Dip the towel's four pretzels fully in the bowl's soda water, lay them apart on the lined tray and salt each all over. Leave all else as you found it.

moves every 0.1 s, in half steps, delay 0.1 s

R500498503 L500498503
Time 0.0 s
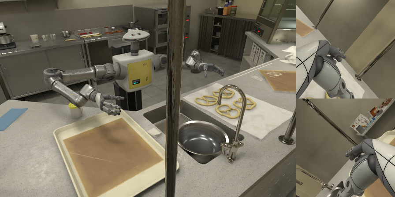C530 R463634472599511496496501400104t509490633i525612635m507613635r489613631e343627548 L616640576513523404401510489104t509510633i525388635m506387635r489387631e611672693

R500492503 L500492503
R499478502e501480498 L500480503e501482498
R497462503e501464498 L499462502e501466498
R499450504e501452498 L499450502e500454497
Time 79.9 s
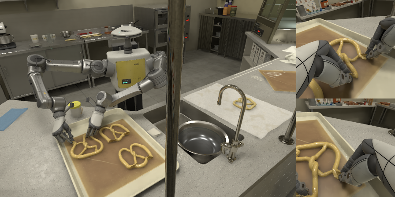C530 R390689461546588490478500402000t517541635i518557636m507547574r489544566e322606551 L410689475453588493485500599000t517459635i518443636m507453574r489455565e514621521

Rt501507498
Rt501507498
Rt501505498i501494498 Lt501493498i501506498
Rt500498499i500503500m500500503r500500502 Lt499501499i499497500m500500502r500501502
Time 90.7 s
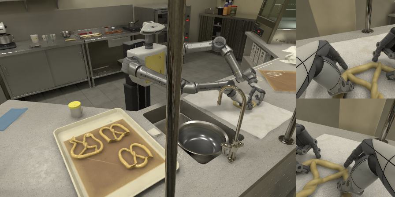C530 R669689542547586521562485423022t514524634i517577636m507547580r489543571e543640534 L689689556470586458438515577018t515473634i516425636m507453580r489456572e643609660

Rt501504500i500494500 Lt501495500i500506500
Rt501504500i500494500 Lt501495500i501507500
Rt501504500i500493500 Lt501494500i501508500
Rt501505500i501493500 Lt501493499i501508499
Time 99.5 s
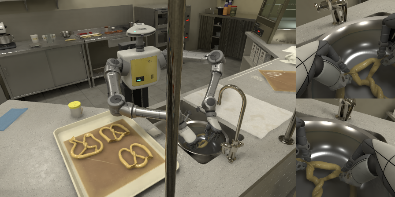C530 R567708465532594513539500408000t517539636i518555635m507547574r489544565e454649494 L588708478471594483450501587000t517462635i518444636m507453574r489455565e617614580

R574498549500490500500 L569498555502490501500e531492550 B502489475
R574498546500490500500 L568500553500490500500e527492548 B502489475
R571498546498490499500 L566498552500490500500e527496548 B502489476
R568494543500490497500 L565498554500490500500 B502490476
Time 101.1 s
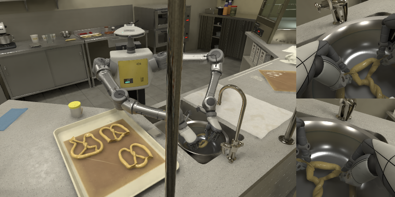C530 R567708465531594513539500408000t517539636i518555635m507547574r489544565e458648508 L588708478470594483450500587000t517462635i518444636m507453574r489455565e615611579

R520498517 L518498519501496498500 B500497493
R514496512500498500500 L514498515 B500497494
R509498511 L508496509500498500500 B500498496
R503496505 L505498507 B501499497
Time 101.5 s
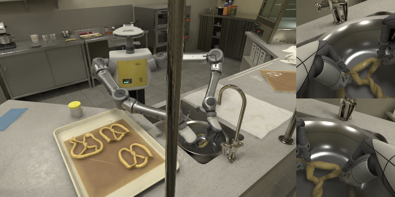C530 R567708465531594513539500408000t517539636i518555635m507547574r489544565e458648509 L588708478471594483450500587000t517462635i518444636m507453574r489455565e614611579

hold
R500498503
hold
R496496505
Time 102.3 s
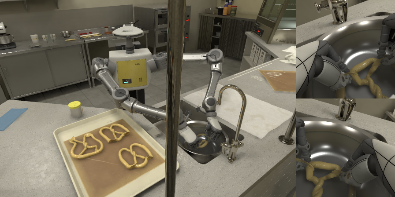C530 R567708465531594513539500408000t517539636i518555635m507547574r489544565e458648510 L588708478470594483450500587000t517462635i518444636m507453574r489455565e614611579

R464418532501502498500 L467418529499502502500
R452382540501502496500 L460382537497502503500
R456366539502500494500 L463368537497502503500e500438558
R470344532504500495500 L472346529499502504500e499440568
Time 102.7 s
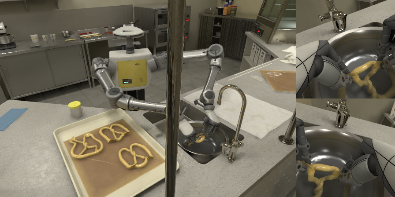C530 R561691471534593513537499407000t517539636i518555635m507547574r489544565e445637501 L582691483469593482451500587000t517462635i518444636m507453574r489455565e614599589

R480328523504500495500 L482330524498502506500e495440570
R483316520504500495500 L484318518498502506500e490440563
R470318511502500494500 L471320512498502506500e486446544
R415352485501506493500 L415352485496506505500e476446487
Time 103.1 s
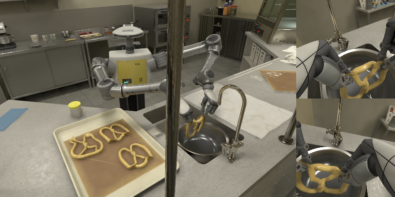C530 R557661475537592514537499407000t517539636i518555635m507547574r489544565e441624499 L579661487466592480451501587000t517462635i518444636m507453574r489455565e614590601

R355398454501514493500e378468473 L355396454496510502500e462442422
R305448426500520494500e337496475 L308444426497512500500e444442369
R286482415498522496500e322512489 L288478414497514500500e427454344
R283498415497522497500e320518506 L287496416494514500500e410470335
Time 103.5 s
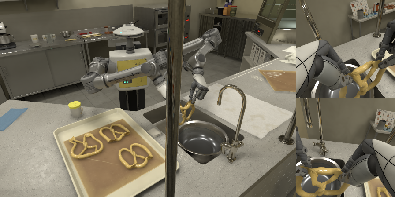C530 R527638465543590509527497404000t517539636i518555635m507547574r489544565e408615494 L548638477462591480458502591000t517462635i518444636m507453574r489455565e602576581

R287498419497522497500 L287498419493514502500e393482336
R286496420497522497500 L289496420492516503500e375492342
R283498418496524499500 L286496417492516503500e359502354
R280500415496524499500 L284496416492514503500e343512367
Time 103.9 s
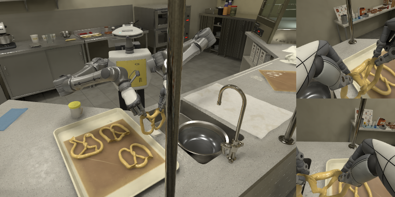C530 R489638449546589501513494401000t517539636i518555635m507547574r489544565e381618498 L511638462460590482466504594000t517462635i518444636m507453574r489455565e585573556

R284500416496522499500 L284498416493514502500e331522383
R289500417496522499500 L288496414492514503500e323534399
R299504421496522499500 L297502417492514503500e318548417
R336534432496520499500 L335532428492512503500e344570433
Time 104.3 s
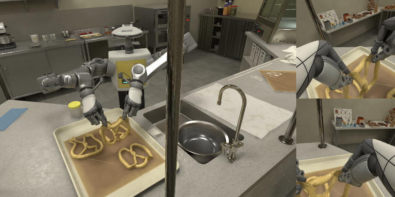C530 R439639429546588489495491401000t517539636i518555635m507547574r489544565e350620515 L460639442457589483478508597000t517462635i518444636m507453574r489455565e540578529

R387568444494514500500 L387568441490508502500e383588446
R457596452496508502500 L458596448
R509604453496504502500 L512604450493500502500
R542604449495502503500 L543600444492500501500
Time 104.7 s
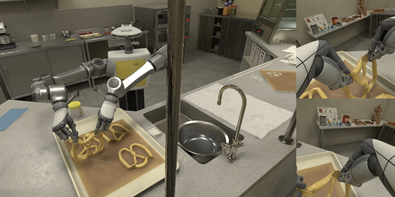C530 R418653416546587484487489402000t517539636i518555635m507547574r489544565e347629517 L440654430457588483483511598000t517462635i518444636m507453574r489455565e526595520

R547594443493500502500 L548592438492500501500e498596477
R545584441492500501500 L547584437492500501500e492592482
R544578443492502501500 L544578440492498501500e488592487
R543568447492502501500 L545570441492498501500e484590491
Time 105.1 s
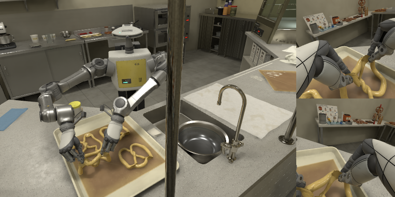C530 R426671405545587481487485402000t517539636i518555635m507547574r489544565e355637511 L447671418456588480484515598000t517462635i518444636m507453574r489455565e525608517

R545560449493500502500 L546562444493500499500e473582495
R542554452493500502500 L545556449493500499500
R539550455 L541550453493498499500
R526530473 L529530470
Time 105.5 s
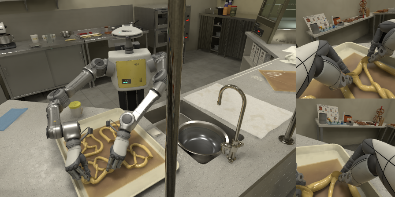C530 R433685393544587477487481403000t516539636i518555635m507547574r489544565e369645505 L454684407457587476484518597000t517461634i518444636m507453574r489455565e521623516

hold
R506500502497502500500t501509498
R507502504497500500500
hold
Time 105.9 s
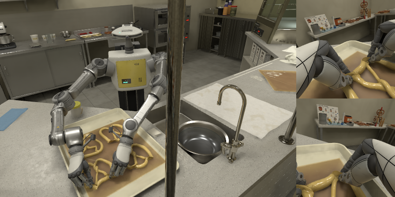C530 R436688390544586476486480403000t517539635i518555636m507547574r489544565e374647503 L457688403457587474483520597000t517462634i518443636m507453574r489455565e518629516

hold
hold
hold
hold
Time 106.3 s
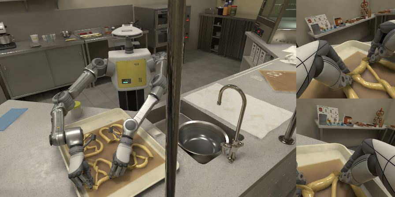C530 R436688389544586475486479403000t517540636i518556636m507547574r489544565e374647503 L457688402457586474483520596000t517462634i518443636m507453574r489455565e518629516

Ri501492498 Lt501494499i501505499
Rt500501499i500501500m500500502r500500502 Lt500499500i500498500m500500501r500501501
Rt498490499i498515501m500500505r500499504 Lt499508500i499487501m500500504r500501504
Rt497483499i498523500m500500506r500499506 Lt498514499i498480500m500500506r500501505
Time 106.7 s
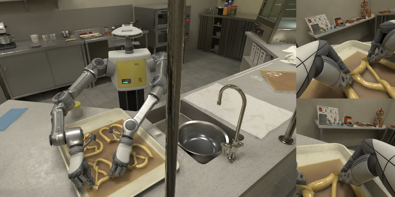C530 R436688389544586475486479403000t517539636i518555636m507547574r489544566e374647503 L457688402457586474483520596000t516462635i518443636m507453574r489455566e518629516

R506498502t497482499i499522499 Lt497515500i498480500r500500504
R505496504t498484499i500513499 Lt498513500i499489499r500500502
Rt498487499 Lt498510500
Rt498489500 Lt498509500
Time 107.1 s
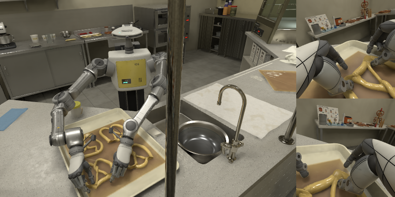C530 R436688389544586475486479403023t514524633i517580636m507547580r489543571e375647503 L457688402457587474483520596020t515474634i516423636m507453580r489456571e518629516

Lt499508500
hold
hold
Rt499495501 Lt499505501
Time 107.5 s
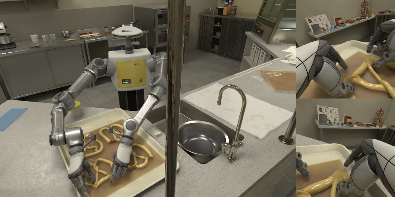C530 R436688389544586475486479403028t514520633i517580636m507547580r489543572e375647503 L457688402457587474483520596024t514478633i516423636m507453580r489456571e518629516

hold
Rt499496501 Lt499504501
R503494505 L505494507
R499470504t499496501 L506470511t499503501
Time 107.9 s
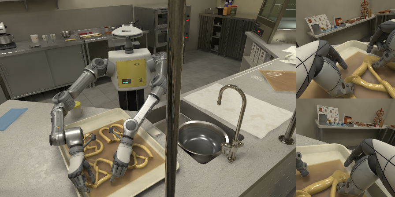C530 R436688389544586475486479403027t514520633i517580636m507547580r489543572e375647503 L457688402457587474483520596024t514478634i516423636m507453580r489456571e518629516

R493444508500500500500 L507444517e523454498
R481424525501500498500t501503500 L497428537502500501500t500498500e533432502
R468422549503500497500t501505500 L483426559503502503500t501496500e537428503
R455428564507498495500t501505500 L468428573506502505500t501496500e534432506
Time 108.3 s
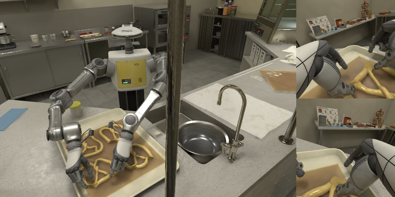C530 R434679391544586476486480403031t513517634i517580636m507547580r489543572e370642504 L457679405457586474483520596027t513481635i516422636m507453580r489456571e523620516

R451432572507498495500 L462432578506502505500e525434508
R451434572507498495500 L459436578508502507500e516436512
R453438570507498495500 L463440576508502507500e511442512
R459444562507498495500 L467446569507500504500
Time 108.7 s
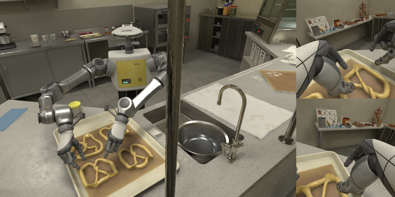C530 R424665404547586478486483402026t514522634i517580636m507547580r489543572e354635512 L449665419454586477483517597023t514477634i516422636m507453580r489456571e531605518

R468454552507498495500 L474456554506500502500
R484472531 L485474532
R495490512
hold
